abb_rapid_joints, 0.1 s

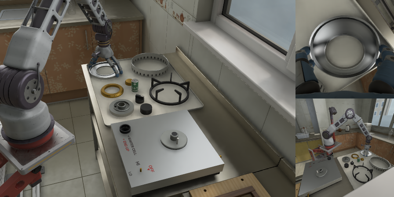R joints -22 47 95 0 37 -80, 849 225 11, 0 0 -100, -20 98 0, 126, tips 19 -88 137, 18 88 137, -18 89 137, -18 -88 137. Torso joints 378. Base. Camera 11 -777 775, 62 52 -59, 65 -76 3
MoveAbsJ [-21.9,47.3,95.4,0.4,37.2,-80.1], vmax, fine, tool0;
g_MoveTo 126.1;
Set_thumb [18.7,-88.4,136.8];
Set_index [18.4,88.3,137.4];
Set_middle [-18.4,88.7,136.7];
Set_ring [-18.4,-88.2,137.1];
Set_torso [378.3];
Set_base [0.0,0.0,0.0];

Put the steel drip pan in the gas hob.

MoveAbsJ [-22.0,46.6,95.4,0.1,38.0,-79.8], vmax, fine, tool0;
Set_thumb [18.6,-73.4,143.8];
Set_index [18.4,61.2,147.6];
Set_middle [-18.4,64.8,146.7];
Set_ring [-18.4,-62.1,147.6];
Set_base [-0.2,-0.1,0.0];
